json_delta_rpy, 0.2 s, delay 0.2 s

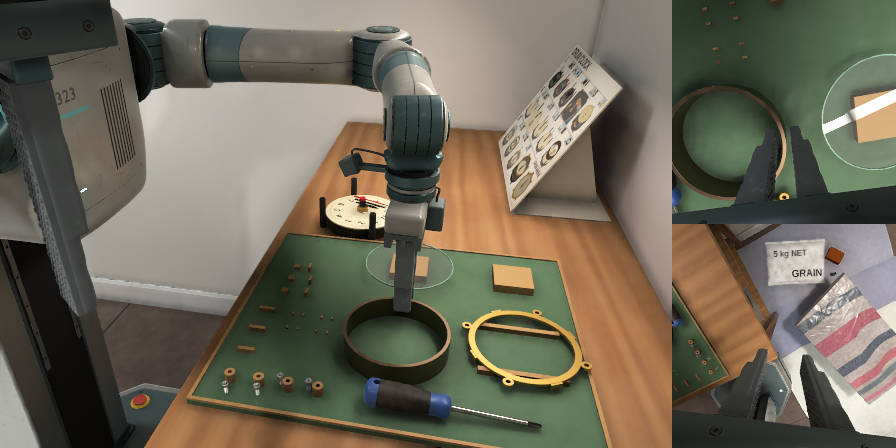R 429 -491 347, 0 1 -100, -57 -82 -1, 40. L 587 -29 42, 0 0 -100, 4 100 0, 17. Base. Camera 626 -665 508, -19 86 -48, 98 21 0

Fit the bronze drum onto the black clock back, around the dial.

{"left": {"grip": 0.00}}
